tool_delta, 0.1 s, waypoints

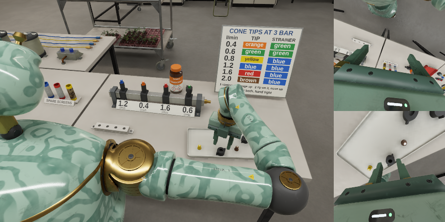R 179 618 512, -1 100 0, 88 1 -47, 39. L -482 303 513, 0 100 1, -100 0 5, 110. Base. Camera 674, -2 66 75, 100 4 0

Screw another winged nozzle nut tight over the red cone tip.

R497502520500500500500 L500500500501501500500 B500500500
